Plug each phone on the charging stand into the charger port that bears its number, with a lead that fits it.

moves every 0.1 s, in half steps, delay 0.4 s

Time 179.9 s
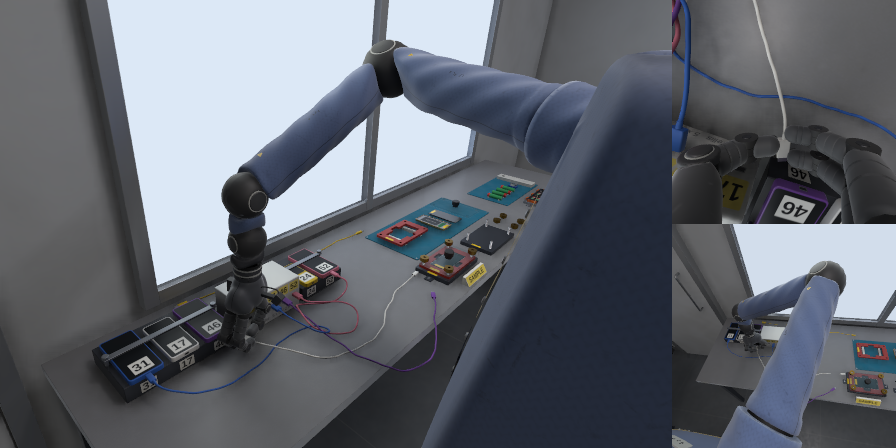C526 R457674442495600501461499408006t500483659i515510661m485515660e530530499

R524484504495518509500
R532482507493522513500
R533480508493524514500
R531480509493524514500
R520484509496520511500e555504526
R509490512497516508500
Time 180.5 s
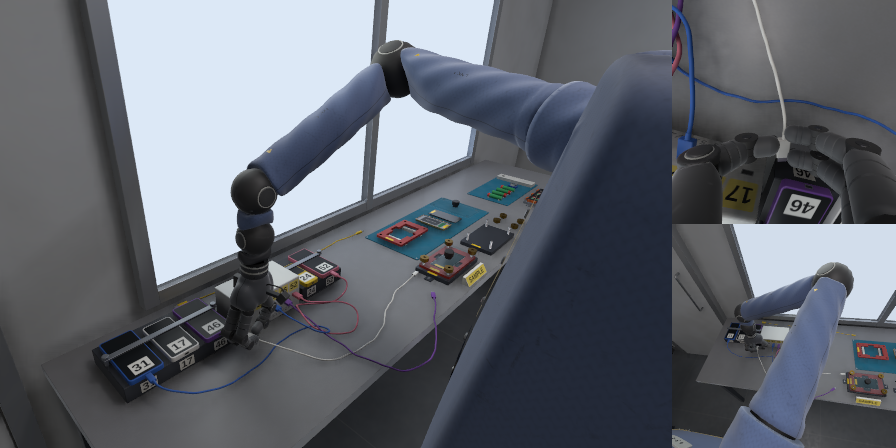C526 R460671443490600499451495413006t500483659i515510661m485515660e541530505

R492496516499510504500
R483502517
R488500511
R496498501499500502500
hold
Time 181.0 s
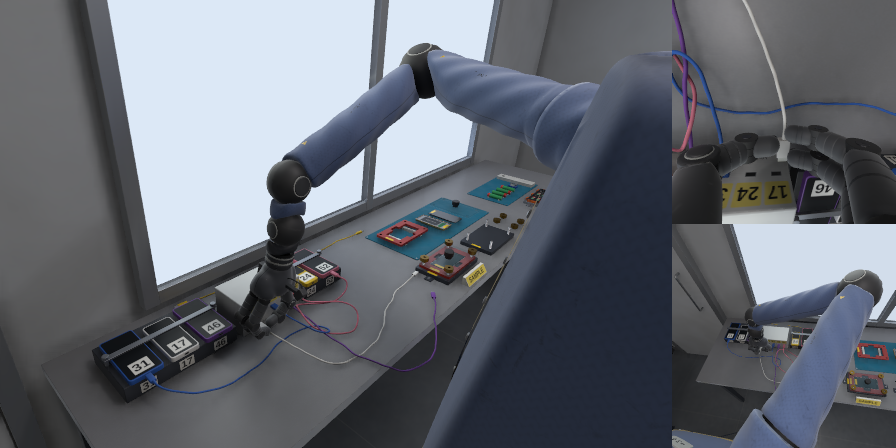C526 R466668446480598498437485424006t500483659i515510661m485515660e553532511

hold
hold
R501498498
hold
hold
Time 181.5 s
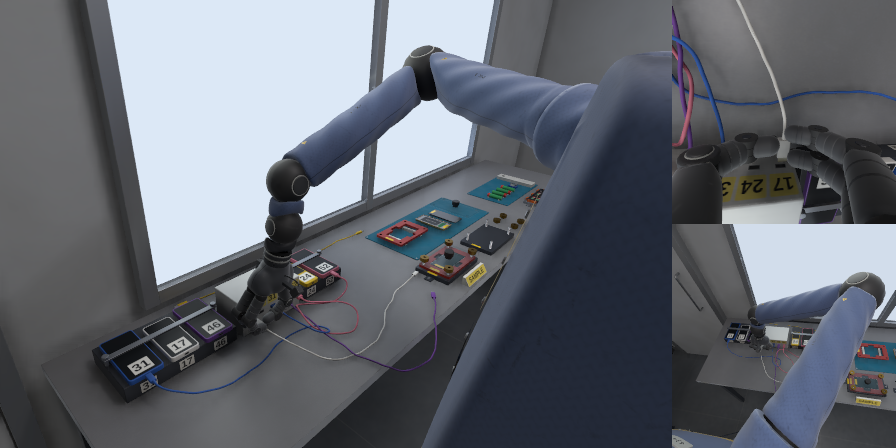C526 R463668448479598497436484425006t500483659i515510661m485515660e554532511

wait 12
R495498502503500499500
R490498505
R490500505
R492502504
R494502504
R495500502
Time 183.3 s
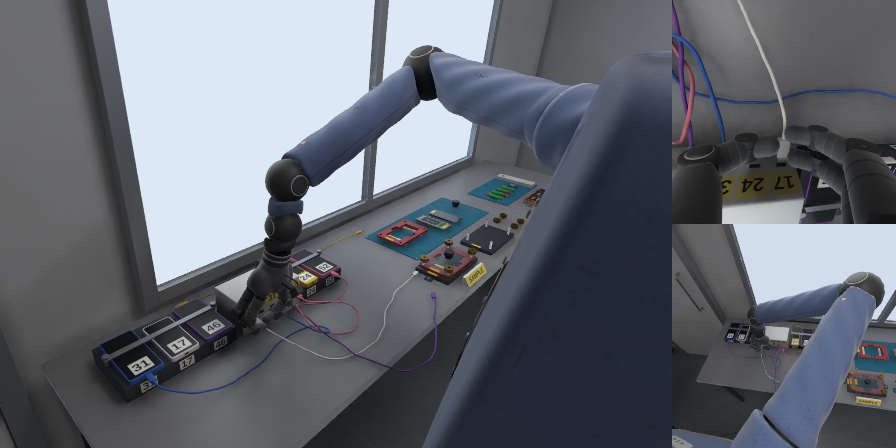C526 R462669449479598498436485424006t500483659i515510661m485515660e553532511

hold
hold
hold
hold
hold
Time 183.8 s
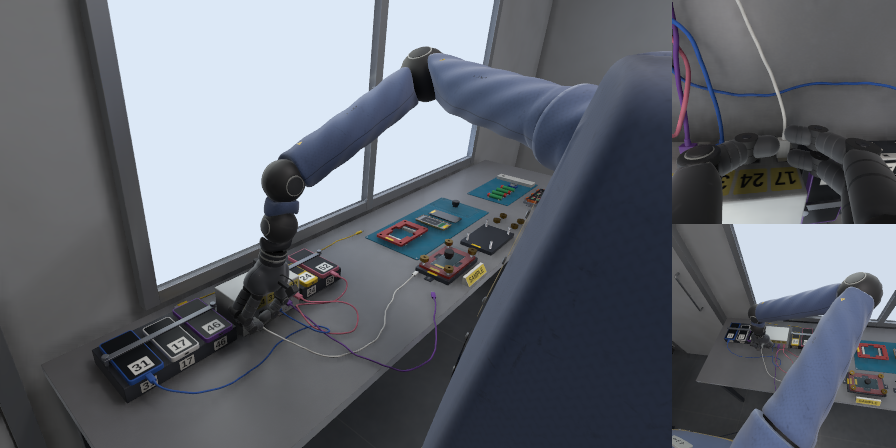C526 R461669451479598498436485424006t500483659i515510661m485515660e552533511

hold
hold
R505496493
R510494489e504496501
R513494488e504496501
R511494487e504500501
R507494492
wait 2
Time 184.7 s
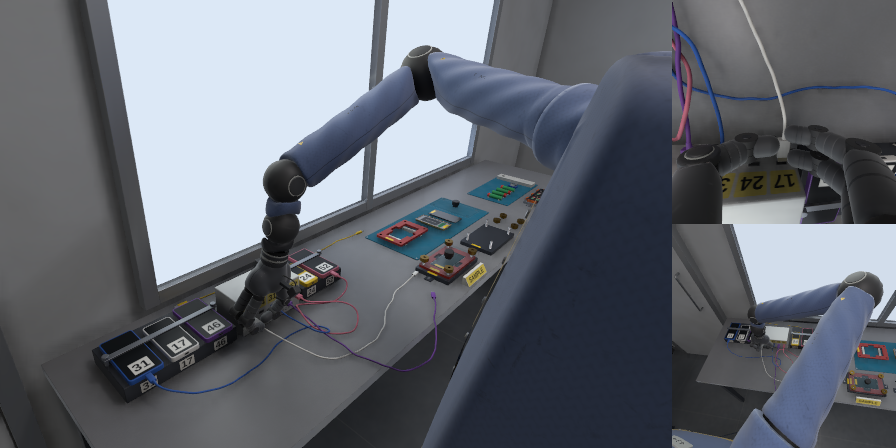C526 R463669449479598498436485424006t500483659i515510661m485515660e553532511

hold
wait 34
R495498502
R490498505
R490500505
R492500506
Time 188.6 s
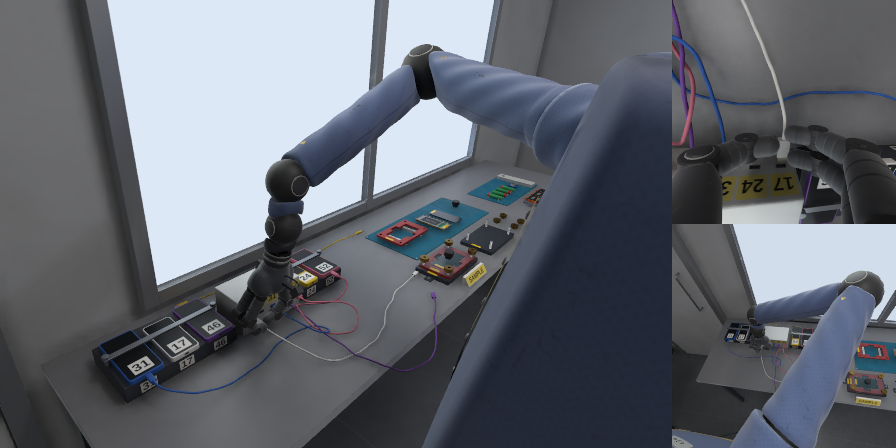C526 R463669449479598498436485424006t500483659i515510661m485515660e553532511

R494500504
R495500502
hold
hold
R498498499t500507496i500494496m500494497
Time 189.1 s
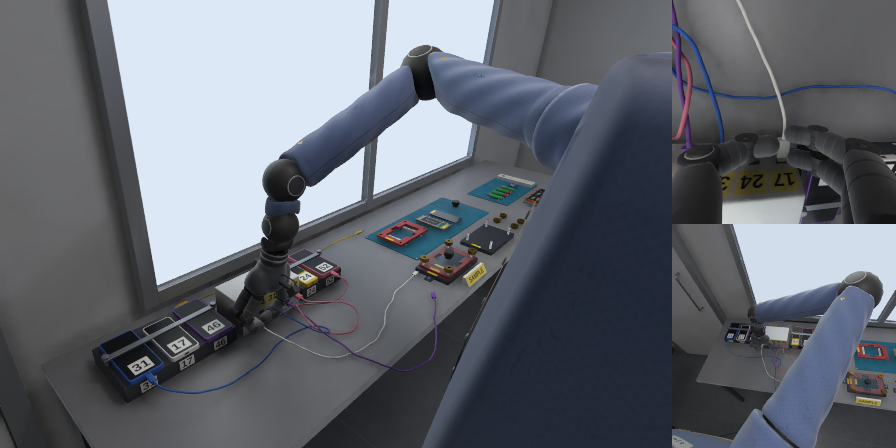C526 R461669451479598498436485424006t500483659i515510661m485515660e552532511

R496498501t500513493i500489494m500489495
R492496504t500519488i500484490m500484491
R492498504t500520487i500483489m500483490
R492498504t500520487i500484490m500482490
R490498505
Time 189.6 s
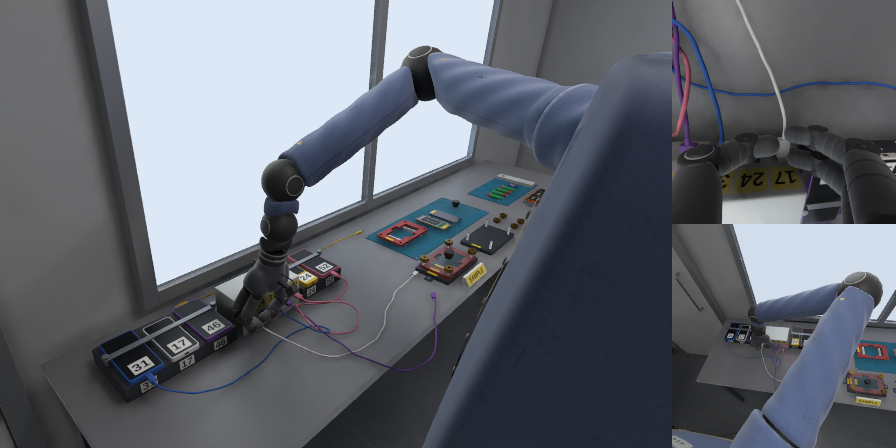C526 R461669451479598498436485424006t500483659i515509661m485515660e552533511

R490498505
R492498504499502502500i500484490
R492498504
R492498504500500500500t500520487
Rm500481489
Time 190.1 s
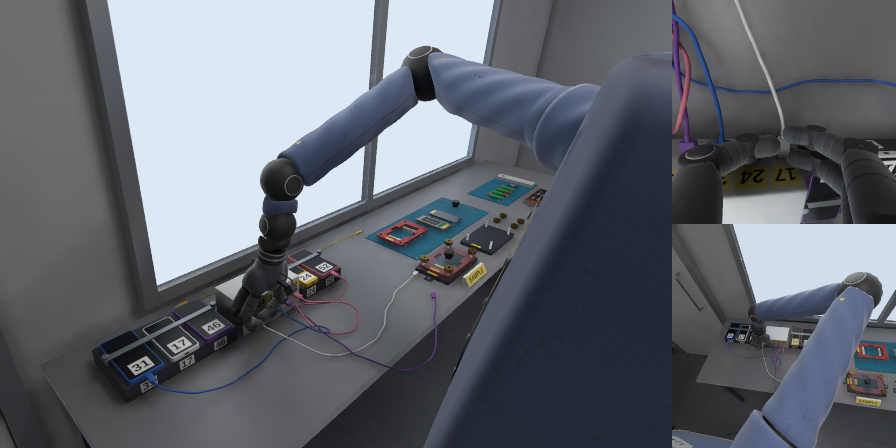C526 R460669452479598498436485424004t500484659i515507660m485515661e552533511

hold
hold
hold
hold
hold
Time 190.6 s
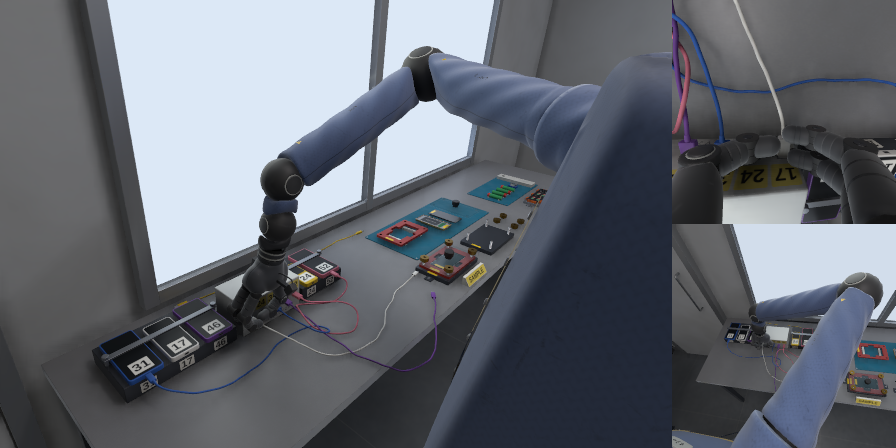C526 R460669452479598498436485425004t500484659i515507660m485515661e552533511

hold
hold
hold
hold
hold
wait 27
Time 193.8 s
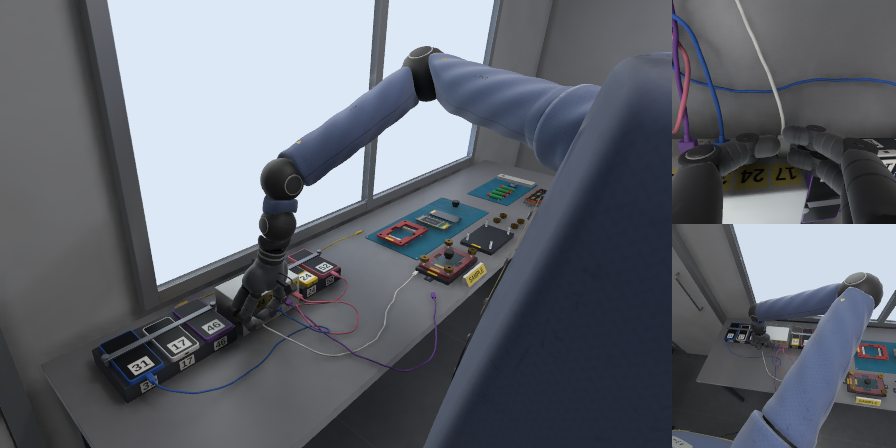C526 R460669452479598498436485425004t500484659i515507660m485515661e552533511

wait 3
R490498503503500499500
R488498504505502498500
R487498506506502496500
R487498508506502496500
R485498507506502496500
R485498507505502498500e477488488
Re487494493
hold
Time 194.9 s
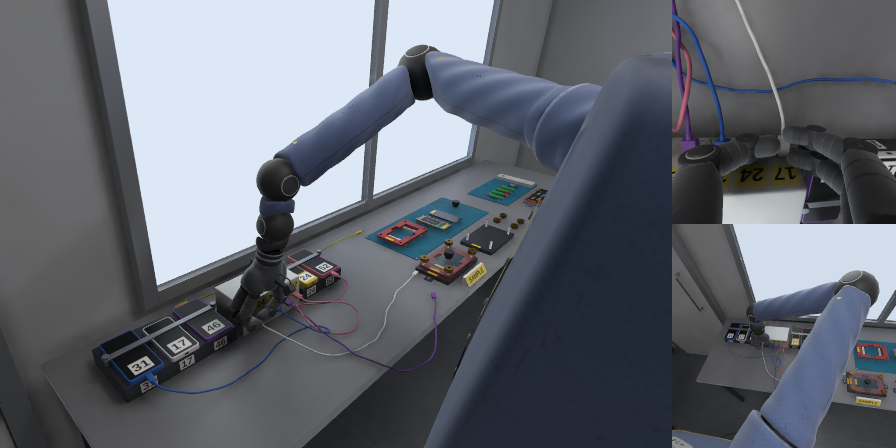C526 R460669452482598501435489425004t500484659i515507660m485515661e548532509

R488498509500500500500
hold
hold
R490498503
R496500499t500515490i500491493m500487492
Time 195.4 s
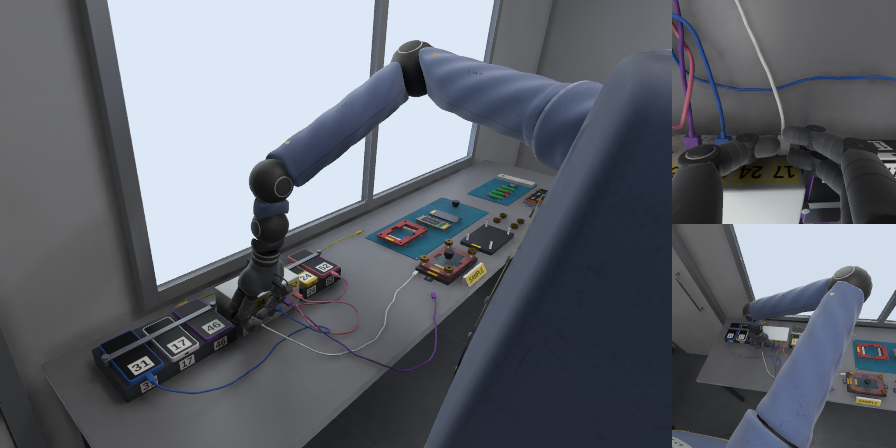C526 R459669452484599504435492425004t500484659i515507660m485515661e545530507

R505500491503502497500t500503497i500503498m500497497
R511500481506502496500t500495500i500512500m500504499
R509500474506500496500t500494501i500512500m500506499
R503496473t500493501i500510500
R494496487t500497500i500504500m500503500
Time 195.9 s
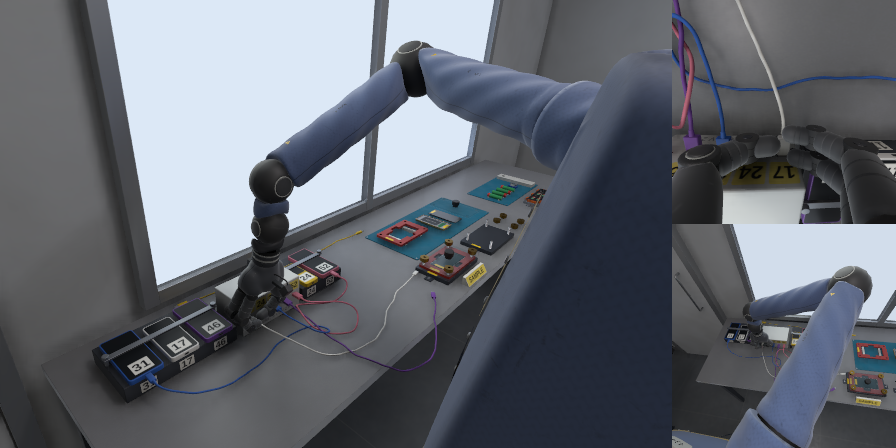C526 R460669452484599505434493425005t500484659i515509660m485515661e544530507

R489498500
R488498509i500499500
R488498509t500501500
R489498507
R490496505
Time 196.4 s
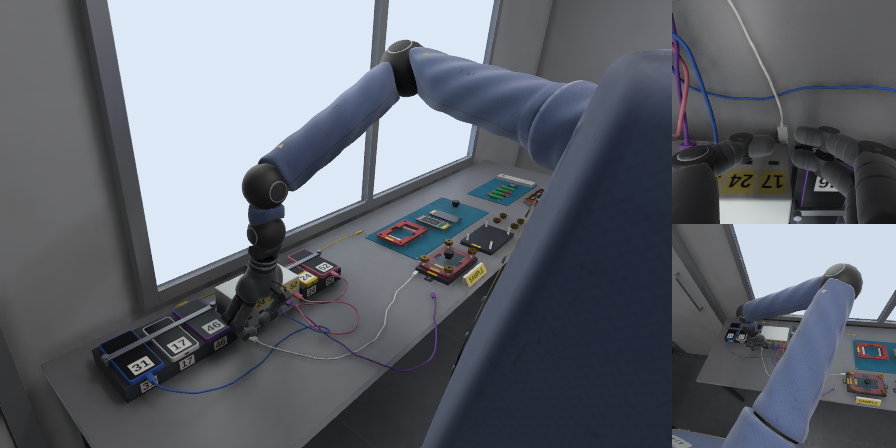C526 R459669448486599507434496425020t500478659i515521660m485520660e540530504

hold
hold
R509498493e502498501
R517498487e504496501
R521494484
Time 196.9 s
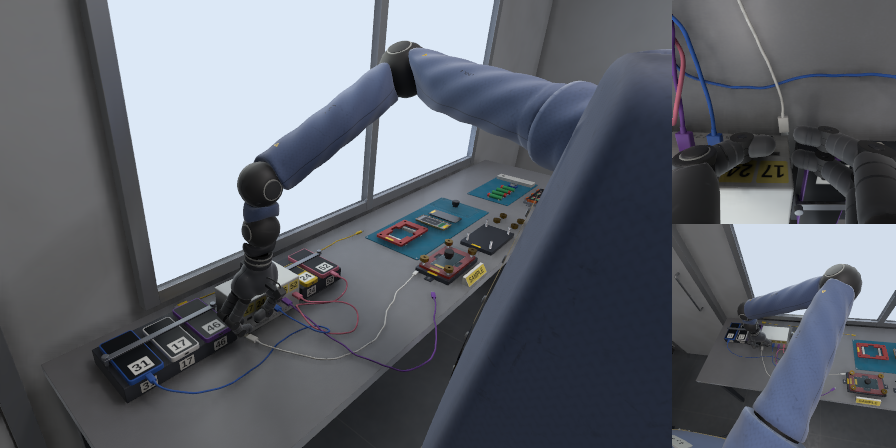C526 R457669451486599507434496425019t500479659i515520660m485520660e539530504

R521490482499500497500
R518478485497500490500
R515468488494500487500
R512468489494502487500
R511474493497502490500
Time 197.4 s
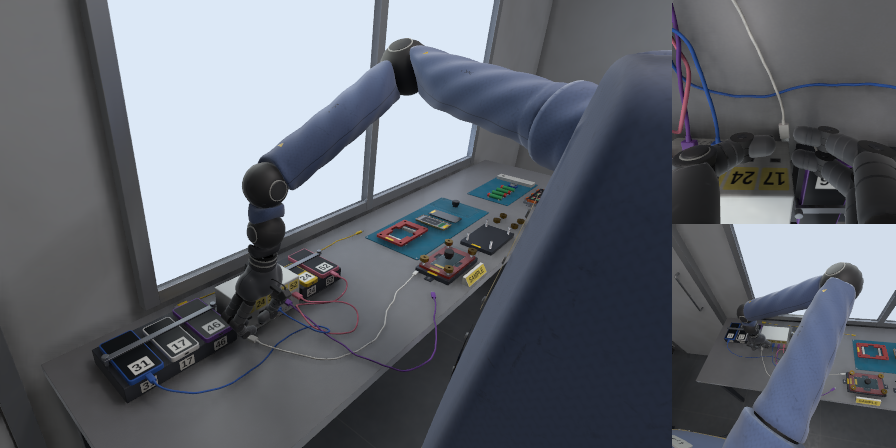C526 R461668448487599507434496425019t500479659i515520660m485520660e540528505

R506484496498500493500
hold
hold
hold
hold
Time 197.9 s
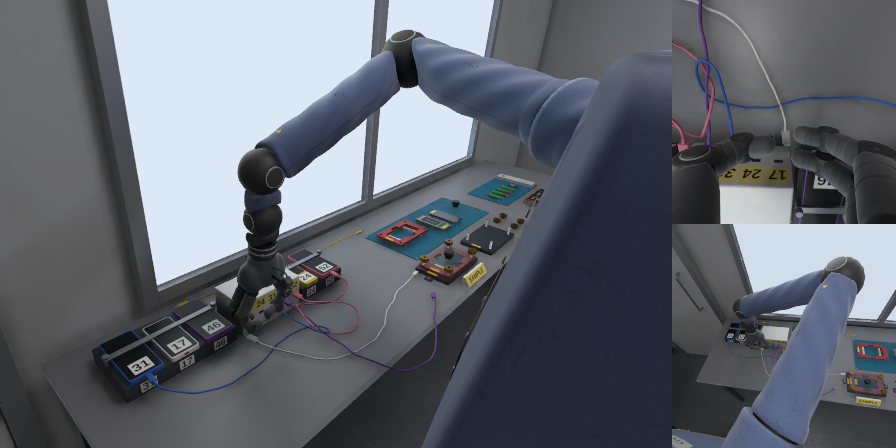C526 R464662446496600503433499425019t500479659i515520660m485520660e540524504

R496510499503496499500t500499500
R491522501505492498500
R486532504506488496500e466510482
R483536505508484496500e461512478
R484538503508486496500
R488538504508490496500
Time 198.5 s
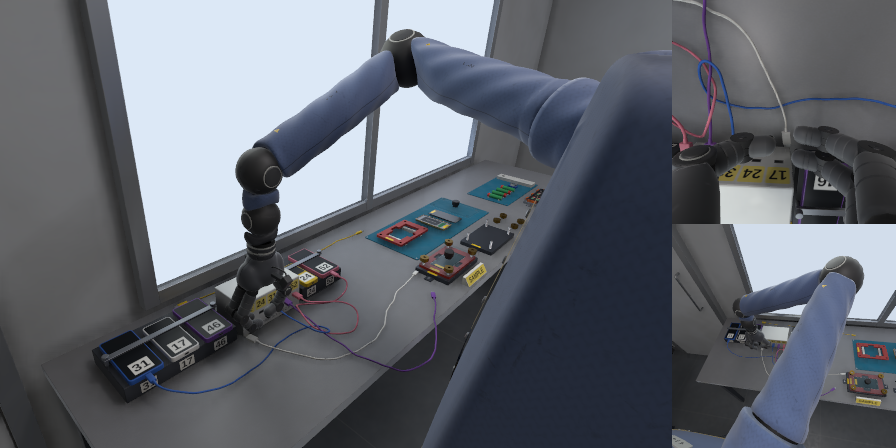C526 R464664446497600504435501424019t500478659i515520660m485520660e537526502

R492538504505492498500
R495534502
R498526499
R501518498
R501508498
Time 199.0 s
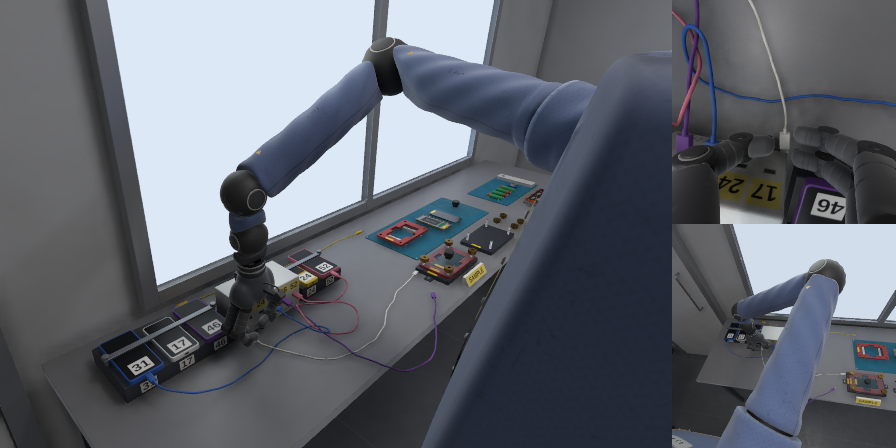C526 R460675449501600509445508417020t500478659i515520660m485520660e528531497

Ri500501501
hold
hold
Rt500505500i500496501m500495500
R500500500
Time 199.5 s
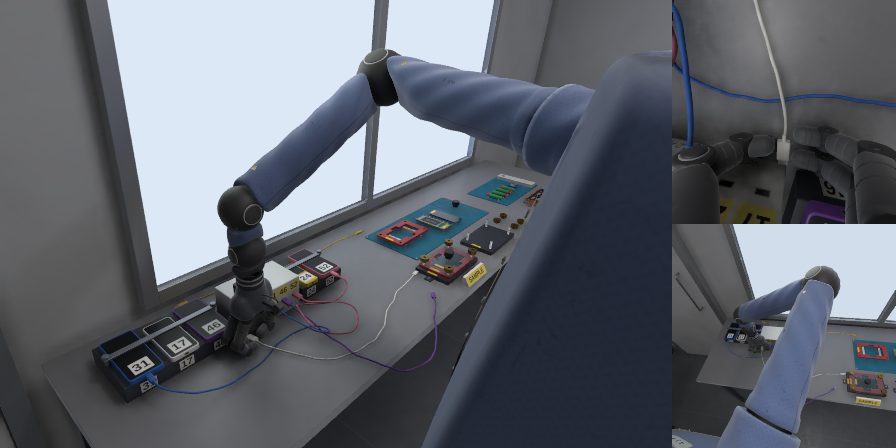C526 R459680449500600510445508417020t500478659i515519659m485520660e527534497

Rt500505500m500495500
Rt500504500i500496501m500498500
Rt500498500m500501500
Ri500496501m500501500
Ri500496501
Ri500496501
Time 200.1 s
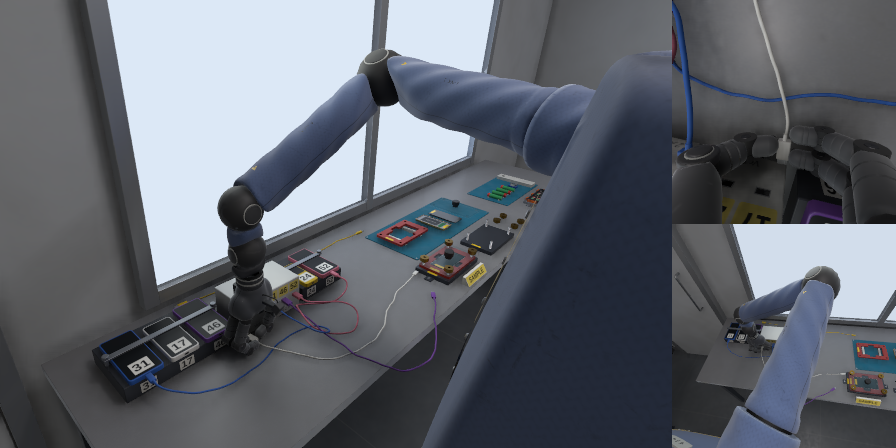C526 R459681449500600510445508417010t500483659i515515659m485516660e527534497

Ri500496501
Ri500496501
Ri500496501
Ri500496501
Ri500496501
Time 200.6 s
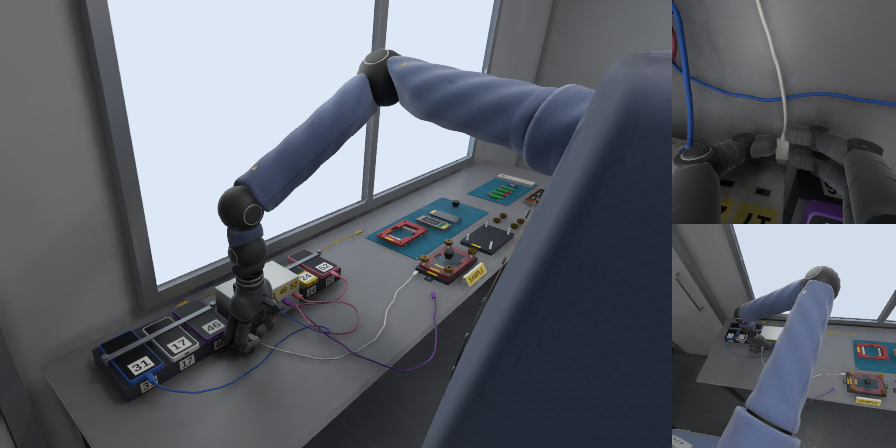C526 R459681449500600510445508417010t500480659i515509659m485517660e527534497

Rt500504498i500500499m500498499
Rt500506498i500499499m500497499
hold
Rm500497499
hold
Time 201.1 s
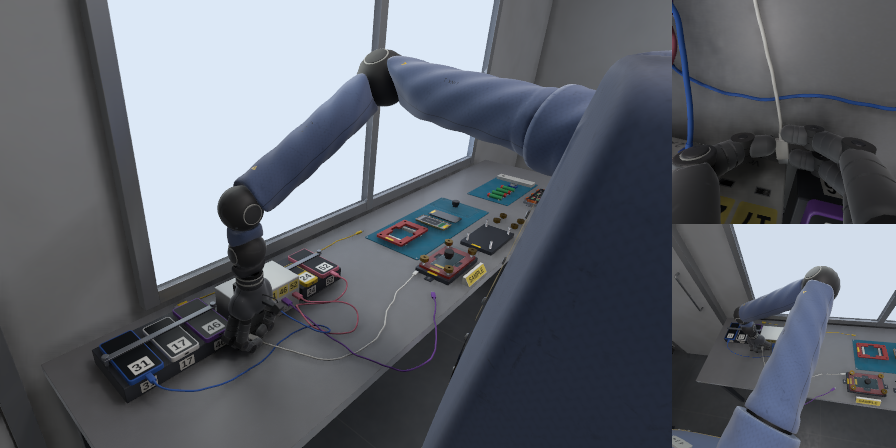C526 R459681449500600510445508417009t500479659i515505660m485517660e527534497

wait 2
R501498496
R502492494
R505486493
R507480492t500504498
R512474489t500504498i500496498m500497499e506482502
R514470486
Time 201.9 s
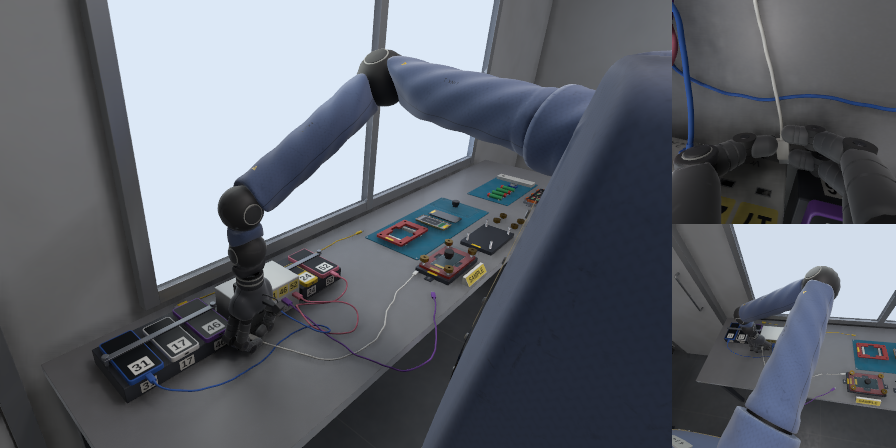C526 R459680449500600510445508417007t500482659i515507660m485516660e527534497

R511474487t500505498m500496499
R505486493
R501496496i500495497
Rt500505498m500496498
hold
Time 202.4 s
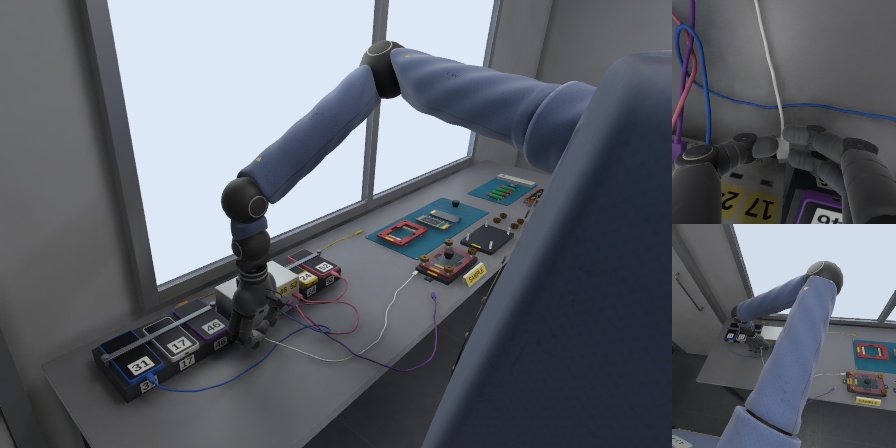C526 R462674447500599510445508417007t500482659i515507661m485516660e529529498

R501496498497502501500
R503492499496506505500
R504490501494508506500
R503490503491508507500
R502490501491510507500
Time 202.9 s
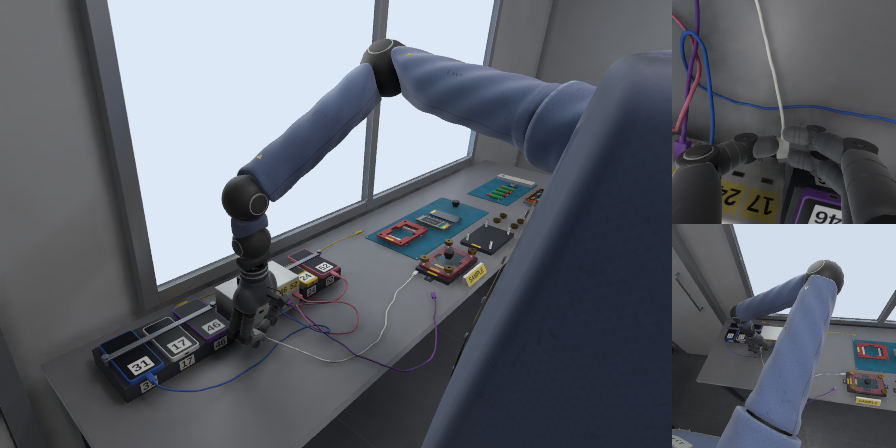C526 R462674447500600509445508417006t500483659i515508661m485515660e530529498

R502490501493510508500
R504490501493508508500
R504490501493510508500
R504490501492510510500
R504492501492508510500
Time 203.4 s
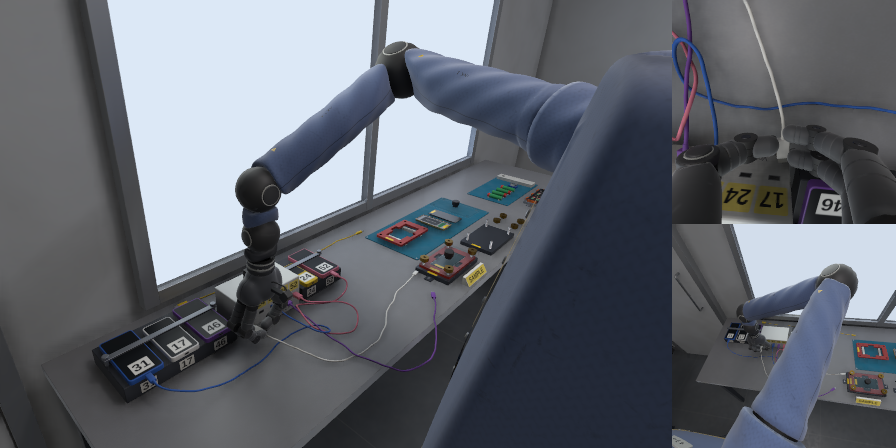C526 R463672447494600502438498422006t500483659i515508661m485515660e539531504

R502490501493508508500e535506516
R499488502494506504500
R497490501497502503500
hold
R501496498
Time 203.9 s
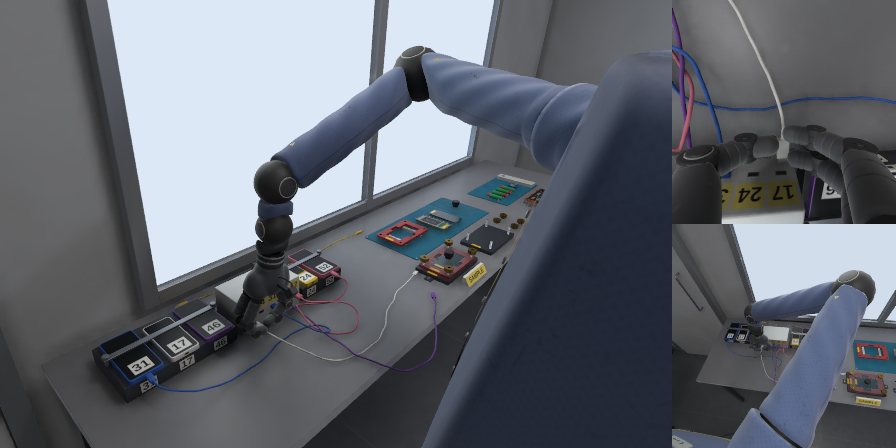C526 R464670448485599496432487428006t500483659i515508661m485515660e549532510

hold
hold
R498498499499500497500
R495498502498500495500
R492498504498500495500
R492500504498498495500
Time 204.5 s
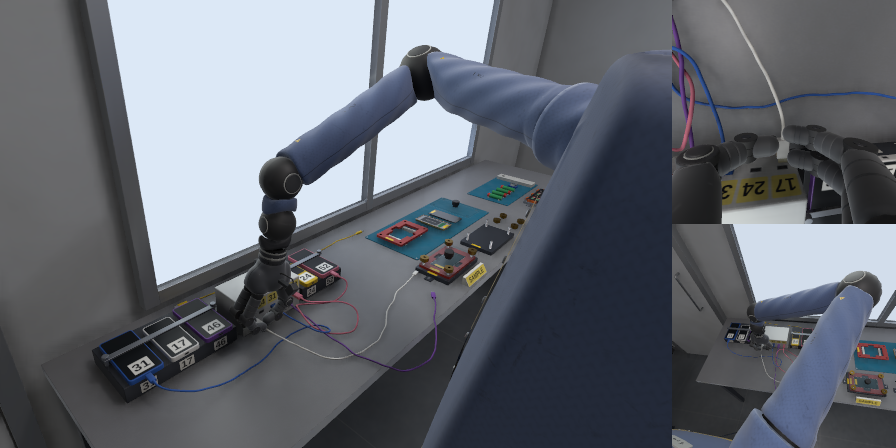C526 R463669449484599495431485429006t500483659i515508661m485515660e552532511

R492500504
R494500504
R495500502
R495500502
hold
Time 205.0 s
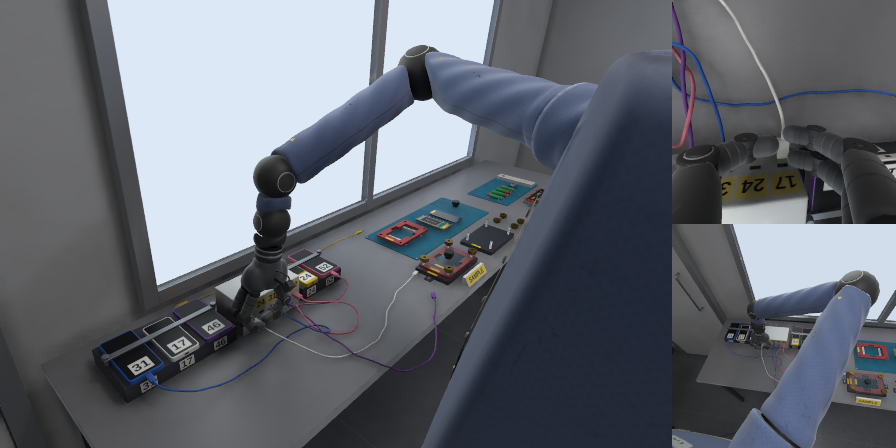C526 R462669450488599493431486428006t500483659i515508661m485515660e550532510

hold
R496498501t500507496i500493496m500495497
R494498504t500513493i500488493m500490495
R492498504t500519488i500483489m500485492
R492498506t500520487i500482488m500484491
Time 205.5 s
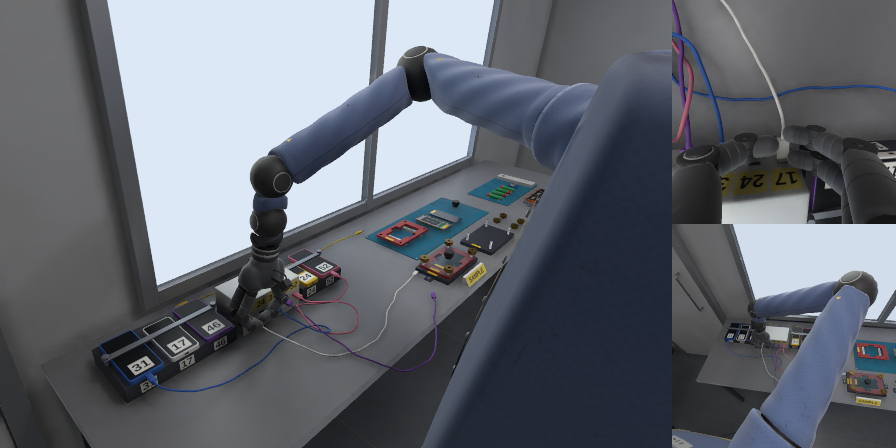C526 R461669451488599492431486428006t500483659i515508661m485515660e549533510

R491498507m500483491
R491498507t500520487i500483489
hold
hold
R495498502
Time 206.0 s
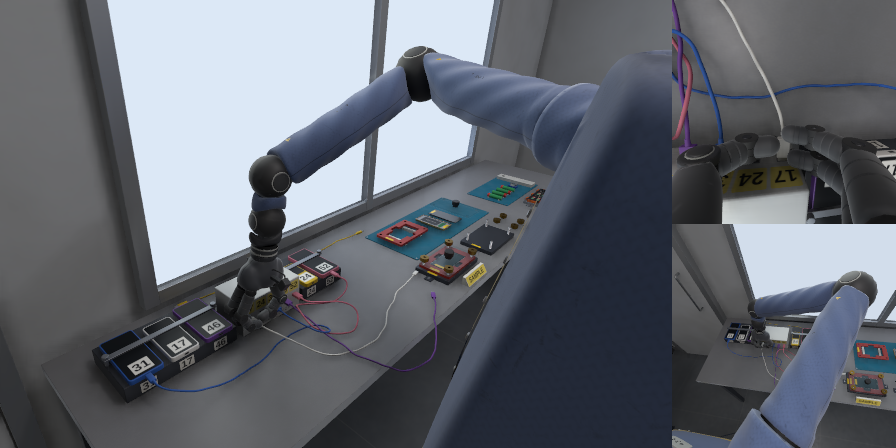C526 R460669452488599492432486428004t500484659i515506661m485515660e549533509

R498498499t500514491i500490492m500487493
R501498496504500501500t500503497i500503497m500497497
R503498492510498501500t500495500i500513499m500504499
R506498489513498500500t500494501i500513499m500505500e477486488
R509498486513498500500t500493501i500511500m500506501
R509496486512498502500t500497500i500504500m500503500
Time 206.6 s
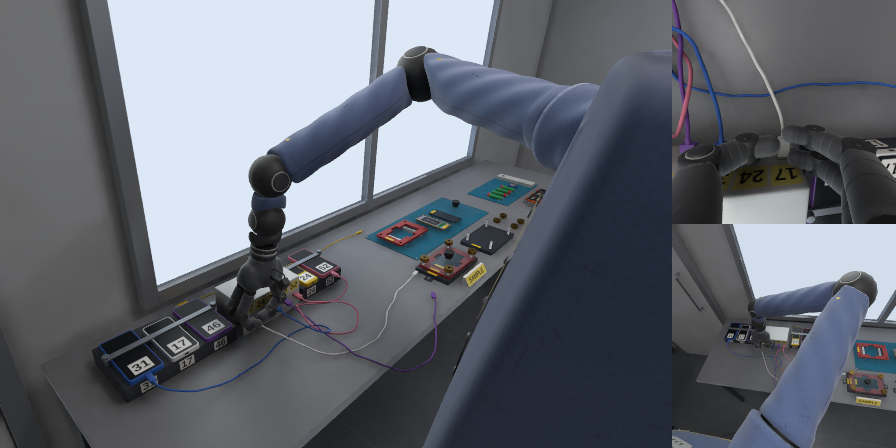C526 R460669452488599494432487428005t500484659i515508661m485515660e549533509

R508496488512498502500m500501500
R505498485510498501500t500501500
R498498482
R493498489503500499500
R492496497
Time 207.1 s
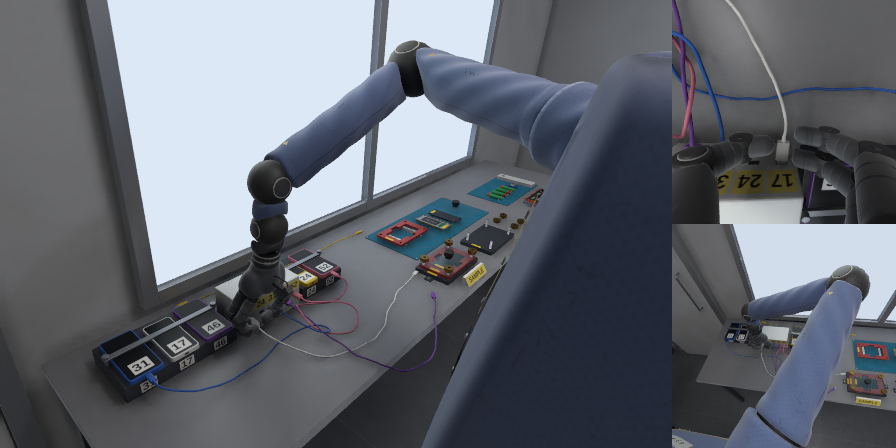C526 R462669450486599505433494426020t500478658i515521660m485520660e543529506

R490496503
R487496506
R484496509
R481498512
R476498515
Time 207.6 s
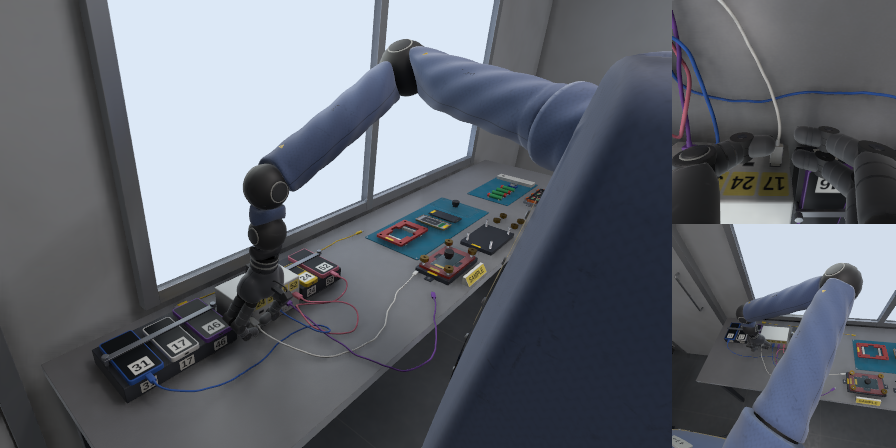C526 R461669448487599507434497425020t500478659i515521660m485520660e540529504

R479498512
R478496514
R481496512t500501501
R487496508
R496496501
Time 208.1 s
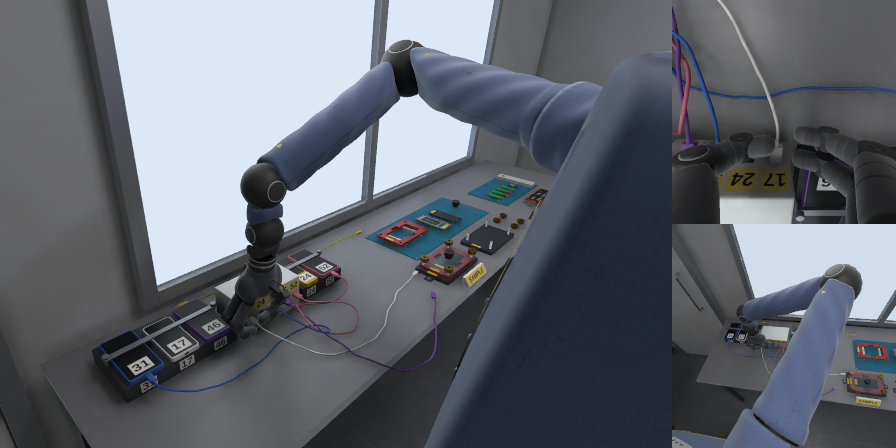C526 R460669449487599507433497426020t500478658i515520660m485520660e539530504

R504492495500498500500e504494501
R512488489499498497500t500501501e506488502
R518476485496498492500t500500501e503480499
R520464486494498487500e504478499
R515464488494500487500t500499499
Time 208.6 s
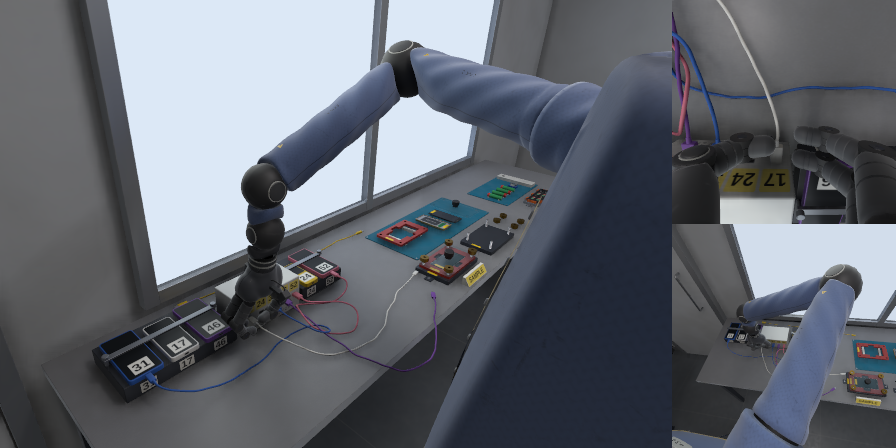C526 R460669449487599508433497426019t500479658i515520660m485520660e539529504

R511474493495500490500t500500499
R504486495
hold
hold
hold
